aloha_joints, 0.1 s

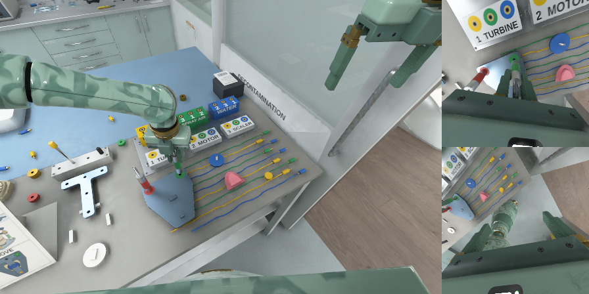R joints 133 56 -108 110 158 -121 94, 387 -276 406, 0 0 -100, 0 -100 0, 110. L joints 100 23 -121 97 114 -72 84, 447 111 122, 0 0 -100, -12 -99 0, 21. Torso joints 461. Base. Head -4 51. Camera 107 -5 592, 62 -4 -78, -6 -100 0
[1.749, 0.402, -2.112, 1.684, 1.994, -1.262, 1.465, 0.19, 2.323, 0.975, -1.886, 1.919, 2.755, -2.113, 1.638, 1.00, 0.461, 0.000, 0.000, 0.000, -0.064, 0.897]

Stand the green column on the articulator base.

[1.738, 0.412, -2.110, 1.682, 1.985, -1.253, 1.452, 0.10, 2.323, 0.974, -1.886, 1.919, 2.755, -2.113, 1.638, 1.00, 0.461, 0.000, 0.000, 0.000, -0.064, 0.897]
